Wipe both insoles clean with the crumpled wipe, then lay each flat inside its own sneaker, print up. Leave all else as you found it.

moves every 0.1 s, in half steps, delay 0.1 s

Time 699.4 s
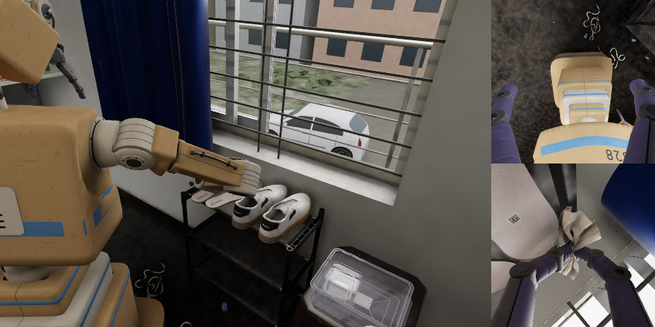C529 R475667533519548585440436549000t500492647i500508648e501613433 L354576493500600500600500504126t500575646i500426647e321515435

R501490491466448422500
R500494493463446423500e508462521
R500494493462444424500
R501496494464440426500
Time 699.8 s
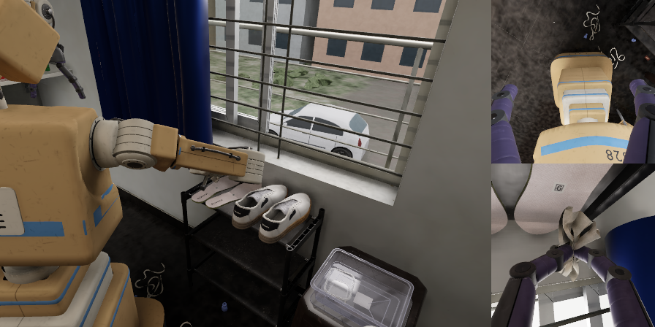C529 R476666532518559579404493527000t500492647i500508648e503605436 L354576493500600500600500504126t500575646i500426647e321515435

R501500491465438428500
R501500494465436431500
R500500493466436434500
R500502493467436437500
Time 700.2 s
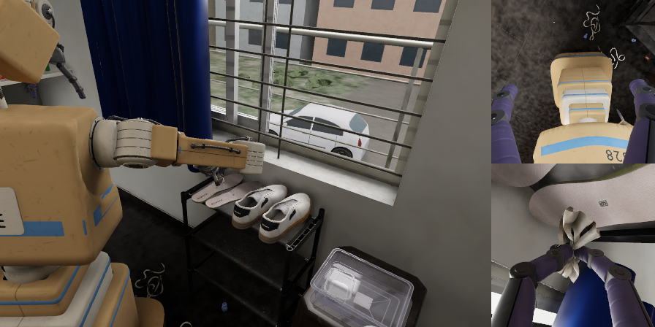C529 R476667530517569571413544479000t500492647i500508648e504600440 L354576493500600500600500504126t500575646i500426647e321515435

R500504493469436440500
R501504494469434445500
R501506491471436449500
R501506491473438452500
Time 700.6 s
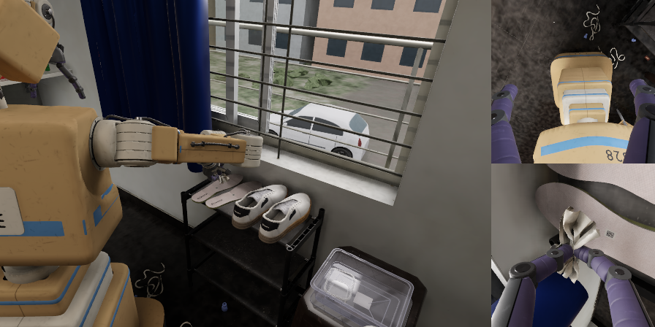C529 R477668529516577562458562434000t500492647i500508648e502597444 L354576493500600500600500504126t500575646i500426647e321515435

R500508493478446460500
R500520496484466476500
R499530497
R499534497
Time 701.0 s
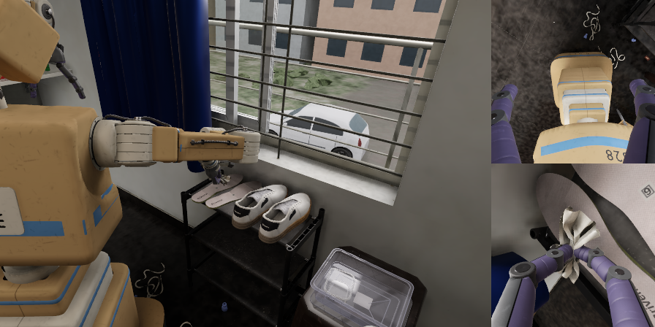C529 R477673528515581556496557418000t500492647i500508648e501595447 L354576493500600500600500504126t500575646i500426647e321515435

R498526499
R498514499501500498500
hold
hold
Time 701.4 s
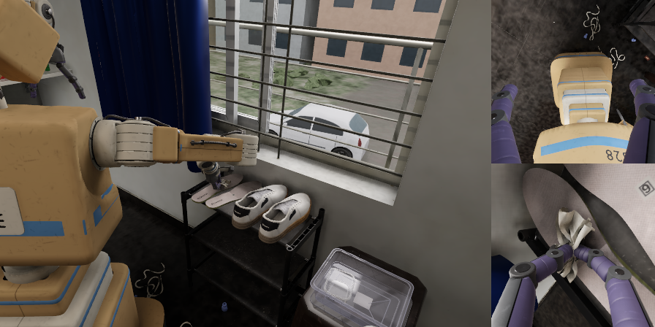C529 R477677528516581556496558418000t500492647i500508648e499598448 L354576493500600500600500504126t500575646i500426647e321515435

R499498497
R498498496
R494498491
R489498484
R484498476
R479498473
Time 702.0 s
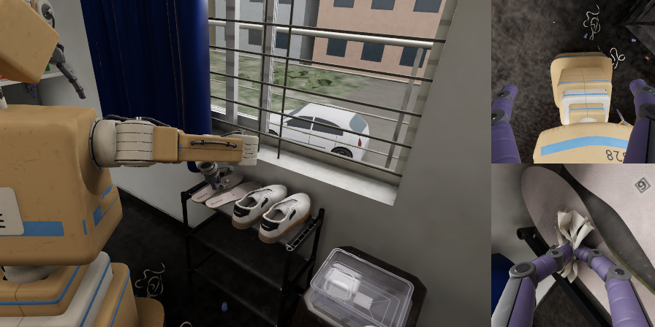C529 R476677527516581557496558418000t500492647i500508648e500598447 L354576493500600500600500504126t500575646i500426647e321515435

R479500473
R483500475
R489498484
R494494491
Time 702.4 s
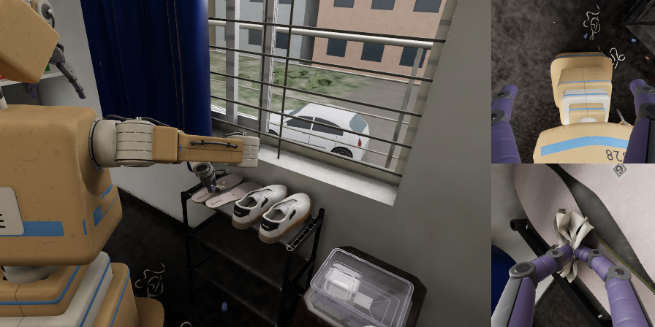C529 R472677522516581557496558419000t500492647i500508648e500599446 L354576493500600500600500504126t500575646i500426647e321515435

R498476496
R498460499
R498466499
hold
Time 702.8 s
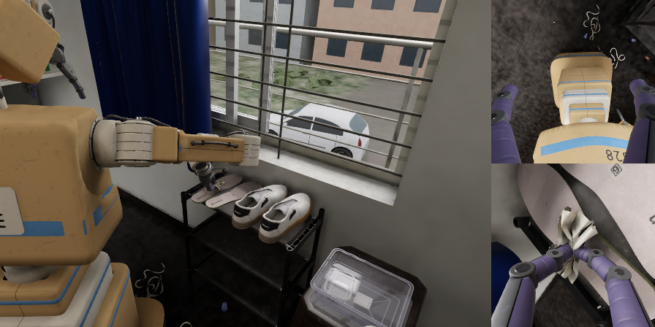C529 R472674521516581557496558419000t500492647i500508648e501597446 L354576493500600500600500504126t500575646i500426647e321515435

hold
hold
hold
R510488499500524519500
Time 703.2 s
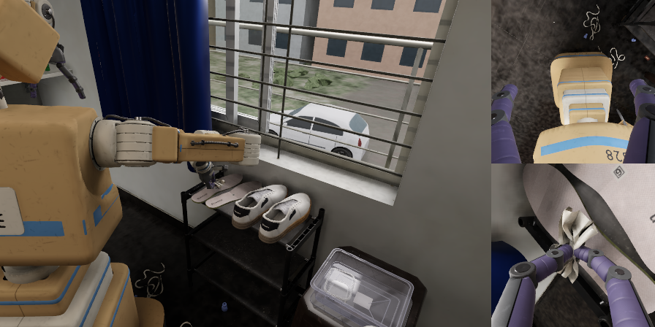C529 R472672521516581556496558418000t500492647i500508648e501596446 L354576493500600500600500504126t500575646i500426647e321515435

R521480497503548537500
R527478495502562546500
R525480494502566546500
R527480495501572548500
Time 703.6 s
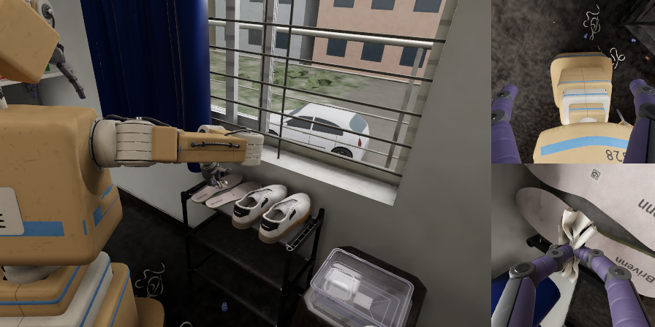C529 R476669520513584552455552428000t500492647i500508648e503595444 L354576493500600500600500504126t500575646i500426647e321515435

R525482497500574549500
R525484497498580548500
R527486495496582547500
R525486497497586546500
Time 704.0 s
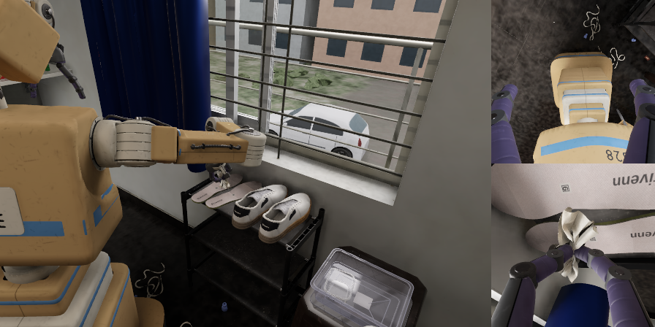C529 R482667520510588546410528467000t500492647i500508648e504594443 L354576493500600500600500504126t500575646i500426647e321515435

R528488496497588546500
R525492497497588543500
R525494497496588540500
R525496497494590539500e492498516
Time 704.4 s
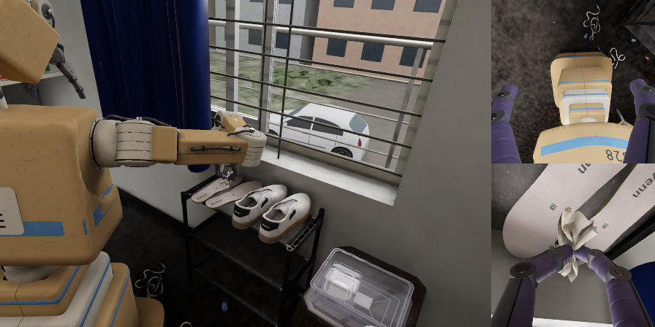C529 R487665519507592538404496529000t500492647i500508648e503594444 L354576493500600500600500504126t500575646i500426647e321515435

R527498495494588536500
R527500495493590533500
R524502496494586529500e487496520
R524504496493582526500e488488523
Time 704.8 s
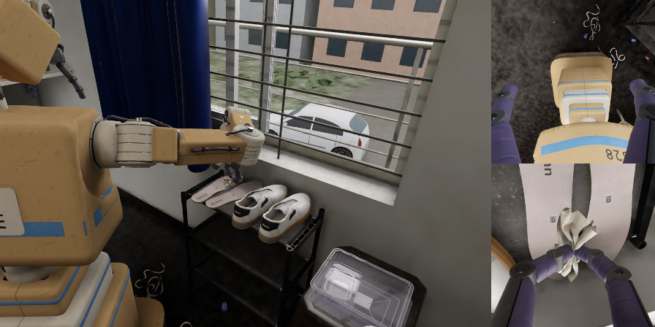C529 R493666518504595530445478580000t500492647i500508648e502594446 L354576493500600500600500504126t500575646i500426647e321515435

R527504495492580524500e488490519
R527506495493576519500e486496522
R524510496494568517500e486496522
R514522497496542510500e488504516
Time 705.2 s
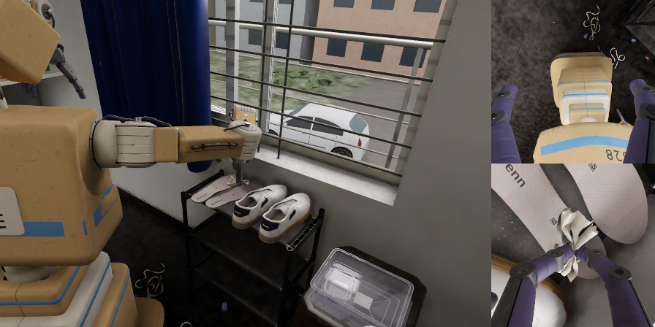C529 R499668518503597522500478598000t500492647i500508648e500592450 L354576493500600500600500504126t500575646i500426647e321515435

R504536498e488512511
R499540497e490518505
R499528497
R499514497
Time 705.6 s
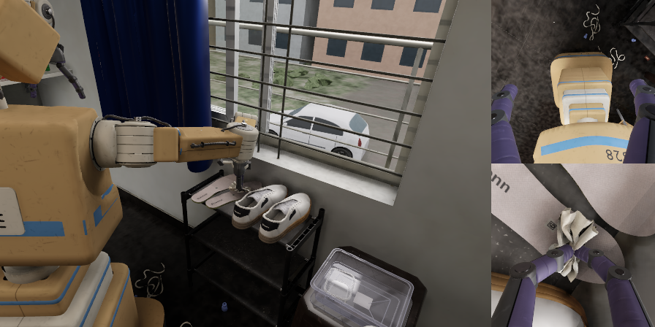C529 R500676517503598520513480597000t500492647i500508648e498593452 L354576493500600500600500504126t500575646i500426647e321515435

hold
hold
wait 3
R498496496
hold
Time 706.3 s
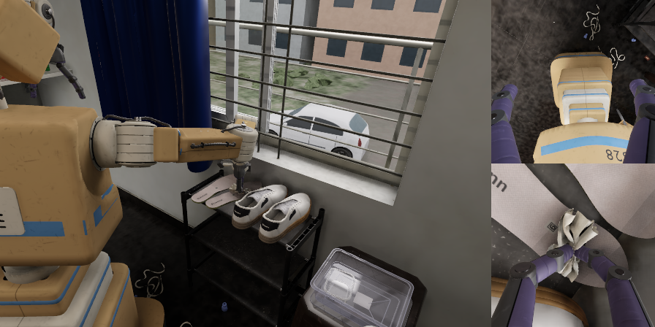C529 R500677517503598521512479597000t500492647i500508648e498594452 L354576493500600500600500504126t500575646i500426647e321515435

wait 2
Rt500523487i500465477
Rt500511493i500481488
Rt500497498i500500496
Rt500491499i500508498
Rt500490500i500509499
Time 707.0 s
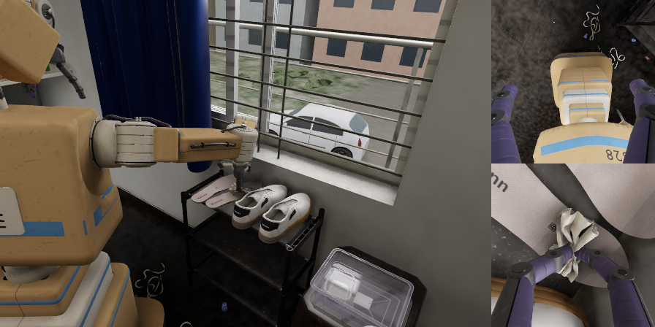C529 R500677517503598521512479597001t500491645i500508646e498594451 L354576493500600500600500504126t500575646i500426647e321515435

Rt500492501i500509501
Rt500498501i500504501
Ri500500501
R496474495502502501500i500499500
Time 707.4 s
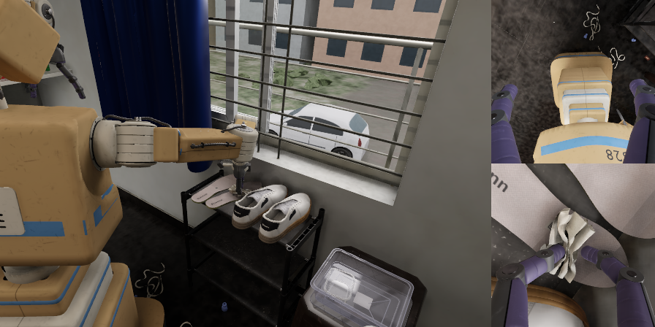C529 R500677517503598521512479597018t500482646i500517647e498594451 L354576493500600500600500504126t500575646i500426647e321515435

R491434492
R485424483509500501500
R473450476523498505500
R466484467533498507500
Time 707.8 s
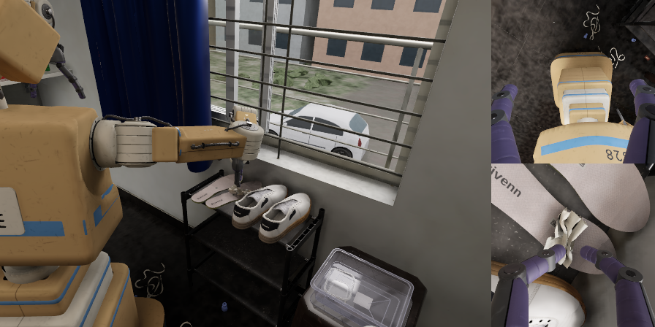C529 R498666515503597526513474596016t500483646i500516646e502591448 L354576493500600500600500504126t500575646i500426647e321515435

R460498463537496509500
R453502459539496510500
R452502460540496511500
R450504459540496511500
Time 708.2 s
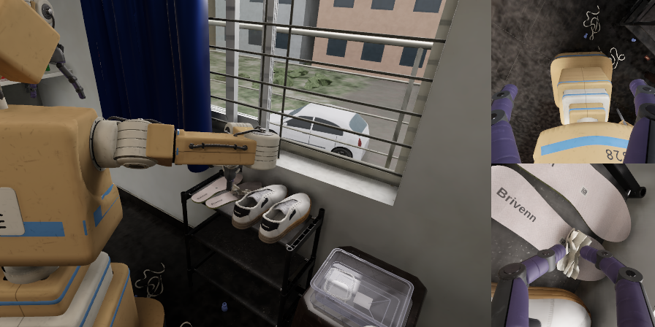C529 R489666509497587550513451586016t500483646i500516646e511588428 L354576493500600500600500504126t500575646i500426647e321515435

R453504459540496511500
R453504459540496511500
R454504460540496511500
R456506461541496509500
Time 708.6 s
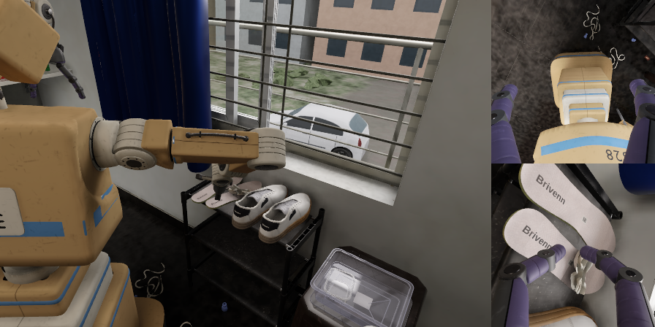C529 R479667501490570571515430570016t500483646i500516646e514582417 L354576493500600500600500504126t500575646i500426647e321515435

R458506462541498507500
R459506460541498507500
R457506459542498508500e479590503
R458508462542498508500
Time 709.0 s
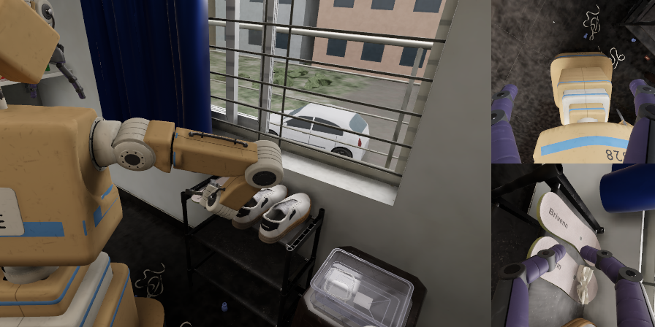C529 R470668494485547587519415550016t500483646i500516646e513592416 L354576493500600500600500504126t500575646i500426647e321515436

R457508466542500508500
R460514470540500504500
R465520480539498498500e446602478
R475530494537498490500e440594472
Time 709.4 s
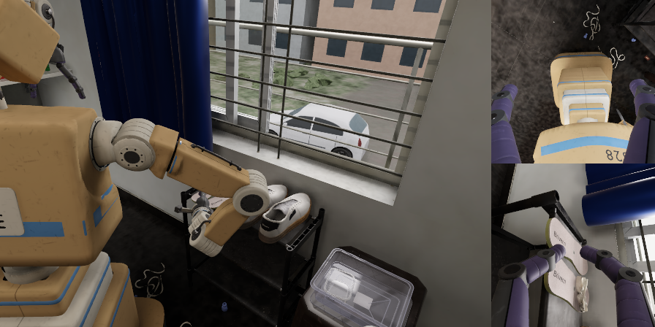C529 R462670488482521596522406524016t500483646i500516646e506612415 L354576493500600500600500504126t500575646i500426647e321515436

R484540507535500482500e433590472
R489546514532502475500e422586474
R492550521530502474500e408584478
R497538517522502481500e420562488
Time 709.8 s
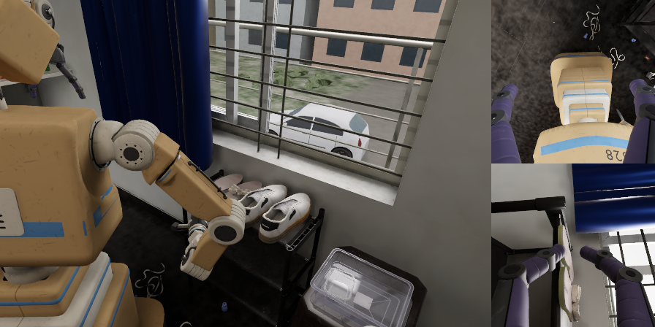C529 R459679490482498598509400500016t500483646i500516646e492631409 L354576493500600500600500504126t500575646i500426647e321515436

R500520507509502489500
R500504500
hold
hold
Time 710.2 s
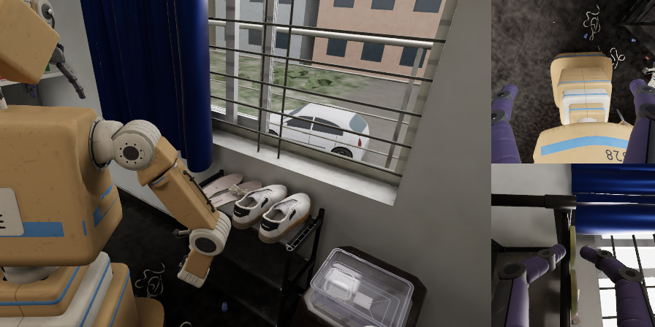C529 R458683492482493598502400493016t500483646i500516646e481639407 L354576493500600500600500504126t500575646i500426647e321515436

R497494519
R494494536t500506500i500495500e498502511
R492494542e496502514
R492494535t500506500
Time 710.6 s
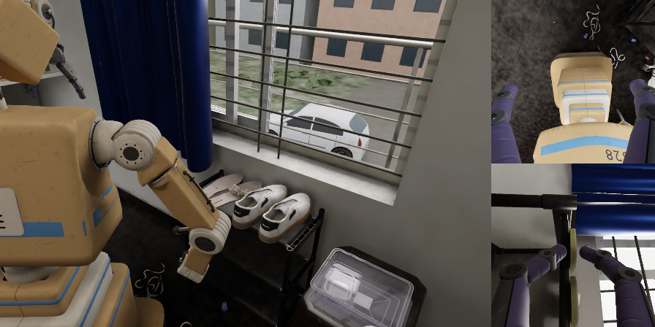C529 R458683497483493598502400493011t500486646i500514647e481639409 L354577493500600500600500504126t500575646i500426647e321515436

R496494521500498500500t500506500i500495500
Rt500506500i500495500
R498496499t500505500i500495500
Rt500505497i500492496
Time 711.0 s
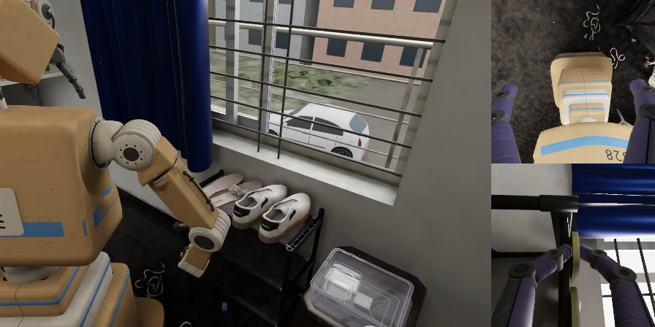C529 R457683501482493598502400493002t500492647i500510647e480639411 L354576493500600500600500504126t500575646i500426647e321515435

Rt500513492i500479488
Rt500521487i500469480
Rt500522487i500468480
hold
R498496496
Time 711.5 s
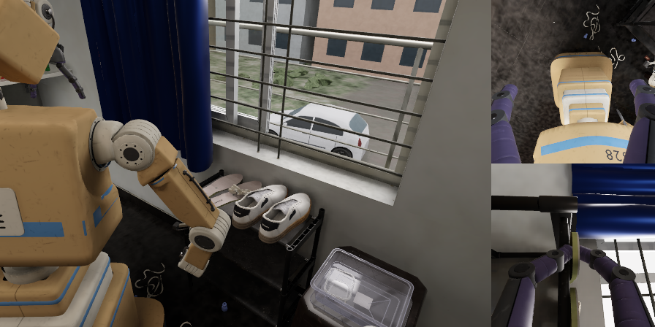C529 R457682501482493598502400493000t500493645i500508646e481639411 L354576493500600500600500504126t500575646i500426647e321515435

R489496484
R478496472t500516491i500476486
R474496470t500506497i500491496e495502473
R478496472t500499500i500501500e493504470
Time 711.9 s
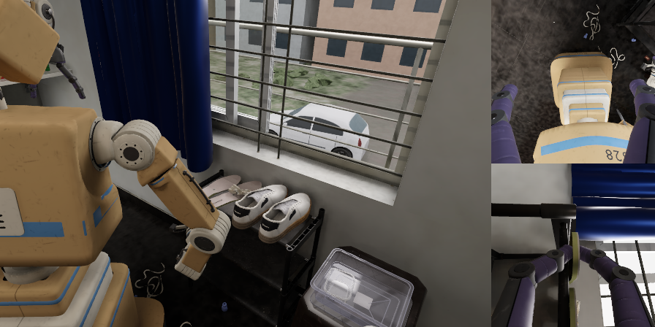C529 R454682497482493598502400493000t500493645i500508646e481639409 L354576493500600500600500504126t500575646i500426647e321515436

R486496477t500497500i500503500
R497496482t500495500i500505500
R507498469t500492500i500507500
R518500452i500505500e502494463
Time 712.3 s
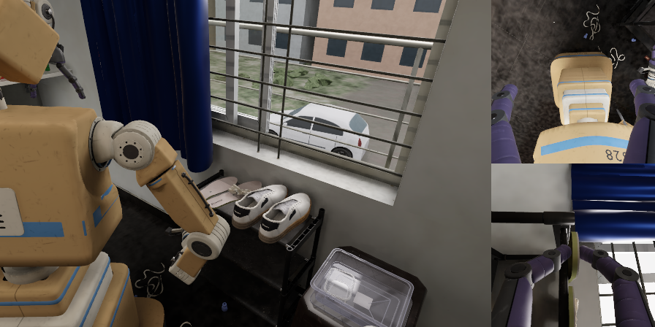C529 R452682493482493598502400493007t500489646i500512646e480639405 L354576493500600500600500504126t500575646i500426647e321515436

R542500456500504500500
R565498472500506500500
R579498483500508500500e509492478
R574500487500508500500
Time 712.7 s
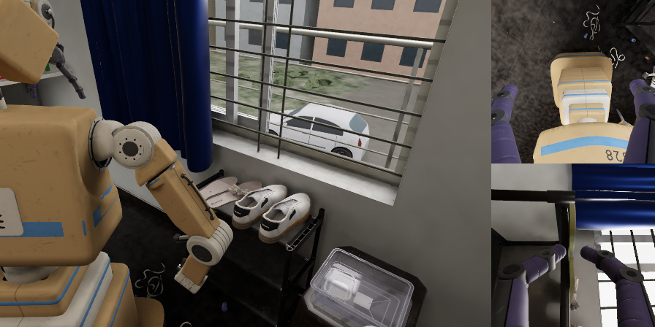C529 R463683485484493599502400494016t500483646i500516646e482637398 L354576493500600500600500504126t500575646i500426647e321515436

R550498491
hold
hold
hold
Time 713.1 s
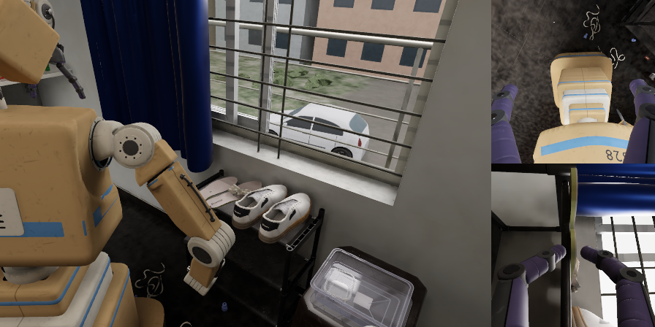C529 R471683484487493599502400494016t500483646i500516646e483636396 L354576493500600500600500504126t500575646i500426647e321515436

hold
R497496517
R498494534t500504500i500496500
R498494537
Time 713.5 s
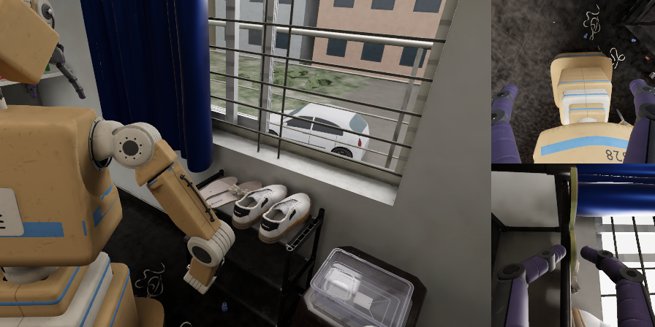C529 R471683486487493599502400493016t500483646i500516646e483636396 L354576493500600500600500504126t500575646i500426647e321515436

R498494529t500504500
R499496516t500504500i500496500
Rt500504500i500496500
Rt500499500i500496500
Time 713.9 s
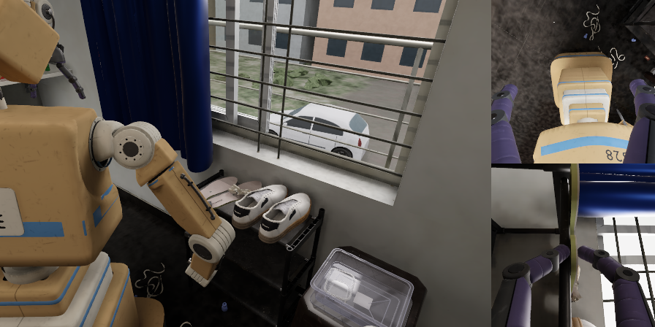C529 R471683491487493599502400494007t500488646i500512646e483637400 L354576493500600500600500504126t500575646i500426647e321515436

R500494500t500503499i500496499
Rt500505498i500493497
Rt500506498
Ri500494497
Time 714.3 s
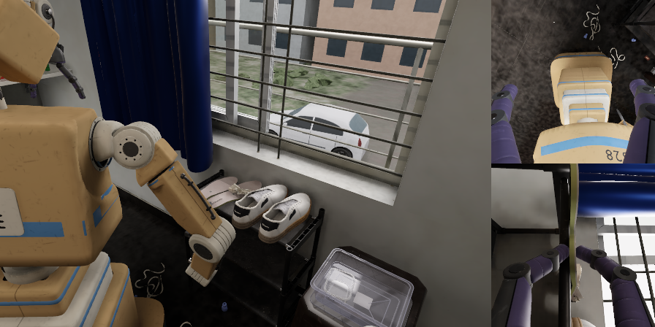C529 R471683491487494599502400494004t500488646i500509646e483637400 L354576493500600500600500504126t500575646i500426647e321515436

Rt500507497i500494497
Ri500493497
Rt500508496i500492496
Rt500510496i500490495
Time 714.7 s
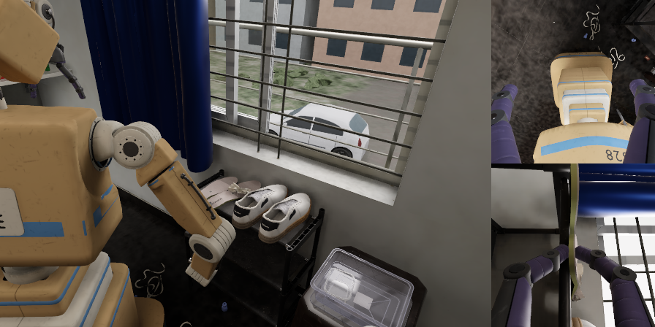C529 R471683491487494599502400494003t500488646i500508645e483637400 L354576493500600500600500504126t500575646i500426647e321515436

Rt500510496i500489495
Rt500511496i500488495
R497496493503500499500i500486494
R489496476503498499500t500511495i500485493
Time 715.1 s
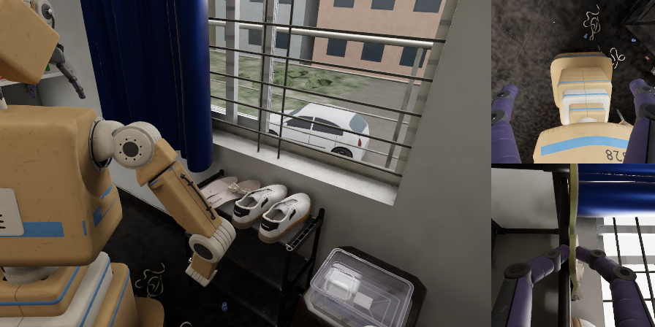C529 R471683491487493599502400494001t500490645i500508645e483637400 L354576493500600500600500504126t500575646i500426647e321515436

R480496461501494498500t500512495i500483492
R477494455501494498500t500511495
R481496459501494498500t500506497i500490495
R489496476t500501500i500498500
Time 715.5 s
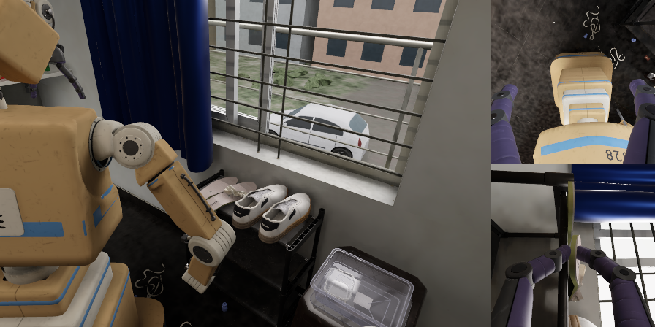C529 R467682484484493598501400493000t500491645i500508645e483636396 L354576493500600500600500504126t500575646i500426647e321515436

R497498482t500498500i500502500
R502500463t500496500i500504500
R505492451498502503500t500492500i500508500
R506474464490504512500t500489500i500511500e533464466
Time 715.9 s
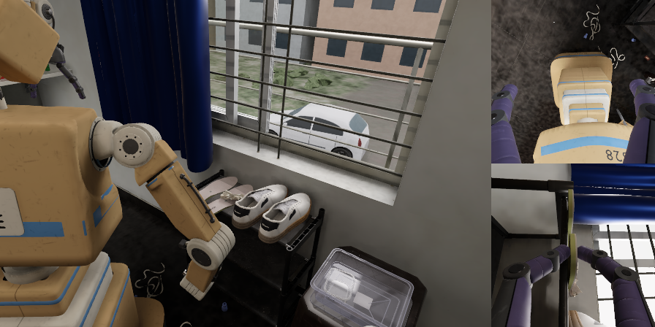C529 R467683477483493598501400493007t500488645i500511646e483636393 L354576493500600500600500504126t500575646i500426647e321515436

R505458484483508520500t500492501i500509501e556446478
R504448498478510524500
R503446507476510527500
R508452514476508527500
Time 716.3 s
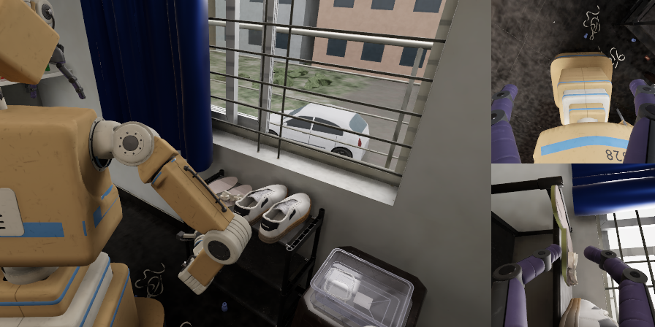C529 R468675475489504599516401506026t500478646i500520646e493625388 L354576493500600500600500504126t500575646i500426647e321515436

R512458519475508522500
R513468520470506510500
R514476523467502500500
R516482527464500497500
